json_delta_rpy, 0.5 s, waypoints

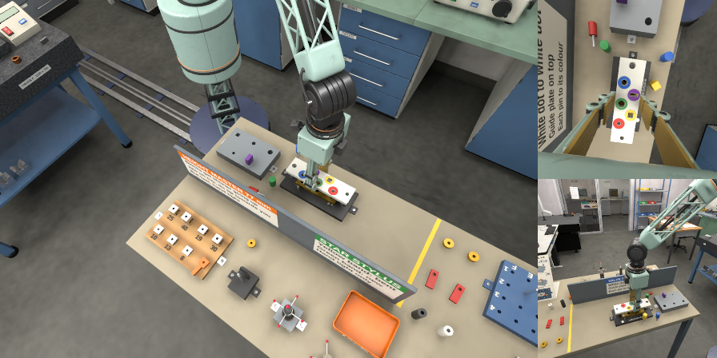R 216 -861 95, 0 0 -100, 77 64 0, 57. Base. Camera -1 -1300 930, 8 49 -87, 96 -27 -6

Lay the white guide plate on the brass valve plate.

{"arm": {"position": {"x": -0.1, "y": 0.0, "z": -15.9}, "rotation": {"roll": 0.0, "pitch": -0.5, "yaw": 0.0}, "grip": 0.26}, "base": {"forward": 0.0, "left": -0.1, "turn_left": 0.0}}
